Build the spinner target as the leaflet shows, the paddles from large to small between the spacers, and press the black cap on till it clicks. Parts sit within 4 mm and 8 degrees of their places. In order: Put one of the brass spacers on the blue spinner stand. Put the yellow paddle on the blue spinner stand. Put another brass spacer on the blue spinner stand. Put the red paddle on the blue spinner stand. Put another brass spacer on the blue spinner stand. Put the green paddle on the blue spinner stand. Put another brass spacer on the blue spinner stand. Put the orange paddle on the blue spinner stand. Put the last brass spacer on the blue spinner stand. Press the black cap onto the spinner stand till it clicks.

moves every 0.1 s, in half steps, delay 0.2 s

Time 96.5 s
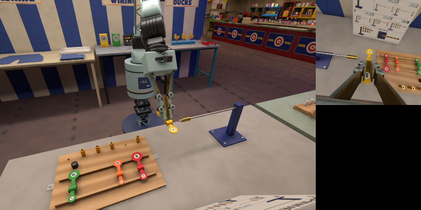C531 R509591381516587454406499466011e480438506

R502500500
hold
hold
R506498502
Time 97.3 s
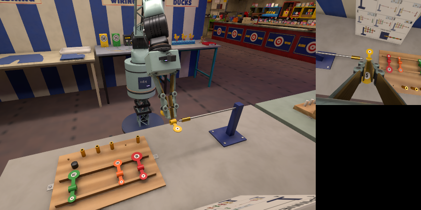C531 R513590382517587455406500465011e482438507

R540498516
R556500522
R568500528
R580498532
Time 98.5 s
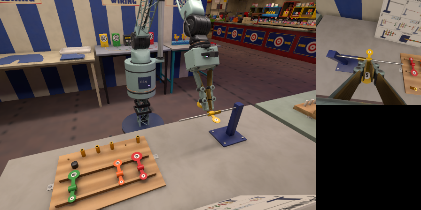C531 R557590398516588455406500466011e505437516

R570500526
R546500518
R524500510
R508500504
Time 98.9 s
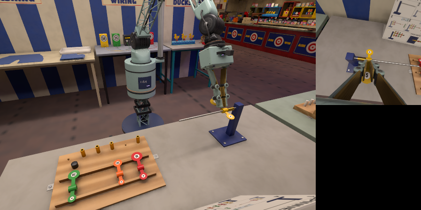C531 R573590404516588455406499466011e515438519

R502500502
hold
hold
R500500500500500502526
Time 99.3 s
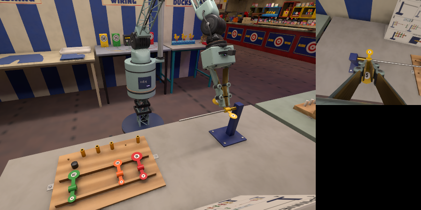C531 R575590405517587454406500465011e516438520

hold
R500500500500500500500
R500500500
hold
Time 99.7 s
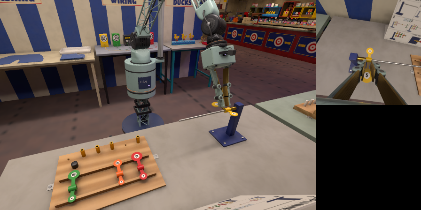C531 R575590405517587454406500465024e516438520

hold
hold
hold
hold
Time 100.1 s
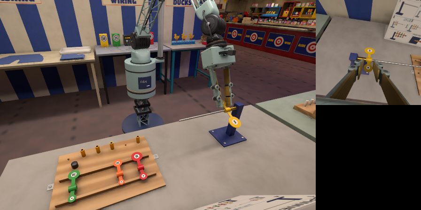C531 R575590405517587454406500465037e516438520

hold
hold
hold
R494496516
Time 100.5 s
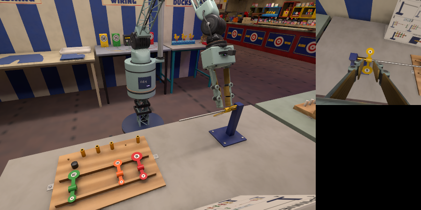C531 R575590405517587454406500465037e516438520

R486492532
R466488544
R444496542
R418508520504500500500
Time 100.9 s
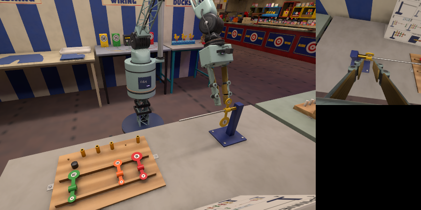C531 R573589409517587454406500465037e515436522

R402518494
R390528473506500502500
R388528467
R386528467504502502500
